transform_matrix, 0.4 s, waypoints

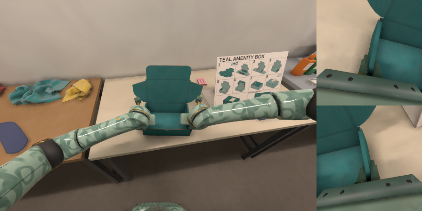R 507 -155 817, 51 -1 -86, -2 -100 0, 9. L 507 70 813, 52 0 -86, -1 -100 0, 9. Base. Head 0 49. Camera 153 1 1336, 66 0 -75, 0 -100 0
right matrix: 0.860 -0.022 0.510 0.507 -0.017 -1.000 -0.014 -0.155 0.510 0.004 -0.860 0.817; gripper: 0.009
left matrix: 0.857 -0.010 0.515 0.507 -0.009 -1.000 -0.005 0.070 0.515 0.000 -0.857 0.813; gripper: 0.009
base: 0.000 0.000 0.000
head: 0.000 0.850

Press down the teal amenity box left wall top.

right matrix: 0.865 -0.023 0.502 0.511 -0.017 -1.000 -0.016 -0.155 0.502 0.005 -0.865 0.814
left matrix: 0.866 -0.006 0.500 0.511 -0.004 -1.000 -0.005 0.070 0.500 0.002 -0.866 0.813; gripper: 0.008
base: 0.000 0.000 -0.001
